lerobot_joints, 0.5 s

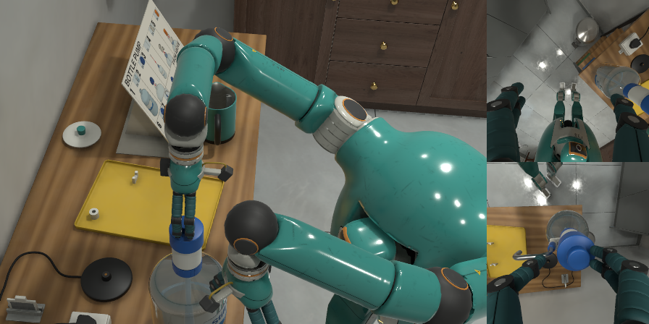R joints 121 74 -83 96 119 -96 1, 438 -225 401, 7 7 -99, 65 75 10, 67, tips 0 -42 145, 12 41 147, -12 41 147. L joints 124 31 -74 50 -70 111 -39, 505 32 443, 0 0 -100, 0 -100 0, 126, tips 0 75 145, 12 -74 147, -12 -74 147. Torso joints 483. Base. Camera 872 440 1364, -45 -53 -72, -79 62 4
{"right_j1.pos": 121.3, "right_j2.pos": 74.4, "right_j3.pos": -83.2, "right_j4.pos": 96.2, "right_j5.pos": 118.9, "right_j6.pos": -96.3, "right_j7.pos": 0.9, "right_grip.pos": 53, "right_thumb_x.pos": 0.0, "right_thumb_y.pos": -42.4, "right_thumb_z.pos": 145.3, "right_index_x.pos": 11.5, "right_index_y.pos": 41.0, "right_index_z.pos": 147.0, "right_middle_x.pos": -11.5, "right_middle_y.pos": 41.4, "right_middle_z.pos": 146.6, "left_j1.pos": 124.3, "left_j2.pos": 31.3, "left_j3.pos": -73.9, "left_j4.pos": 50.3, "left_j5.pos": -69.5, "left_j6.pos": 110.6, "left_j7.pos": -39.4, "left_grip.pos": 100, "left_thumb_x.pos": 0.0, "left_thumb_y.pos": 75.1, "left_thumb_z.pos": 145.4, "left_index_x.pos": 11.5, "left_index_y.pos": -74.0, "left_index_z.pos": 146.6, "left_middle_x.pos": -11.5, "left_middle_y.pos": -74.0, "left_middle_z.pos": 146.6, "t1.pos": 483.3, "forward.pos": 0.0, "left.pos": 0.0, "turn_left.pos": 0.0}

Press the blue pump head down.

{"right_j1.pos": 120.8, "right_j2.pos": 75.5, "right_j3.pos": -84.9, "right_j4.pos": 98.7, "right_j5.pos": 118.2, "right_j6.pos": -93.0, "right_j7.pos": 1.4, "right_grip.pos": 53, "right_thumb_x.pos": 0.0, "right_thumb_y.pos": -42.0, "right_thumb_z.pos": 145.7, "right_index_x.pos": 11.5, "right_index_y.pos": 42.0, "right_index_z.pos": 146.4, "right_middle_x.pos": -11.5, "right_middle_y.pos": 41.7, "right_middle_z.pos": 146.6, "left_j1.pos": 124.8, "left_j2.pos": 30.9, "left_j3.pos": -74.0, "left_j4.pos": 49.4, "left_j5.pos": -69.7, "left_j6.pos": 110.8, "left_j7.pos": -39.8, "left_grip.pos": 100, "left_thumb_x.pos": 0.0, "left_thumb_y.pos": 75.1, "left_thumb_z.pos": 145.4, "left_index_x.pos": 11.5, "left_index_y.pos": -74.0, "left_index_z.pos": 146.6, "left_middle_x.pos": -11.5, "left_middle_y.pos": -74.0, "left_middle_z.pos": 146.6, "t1.pos": 481.7, "forward.pos": -0.1, "left.pos": 0.1, "turn_left.pos": 0.0}
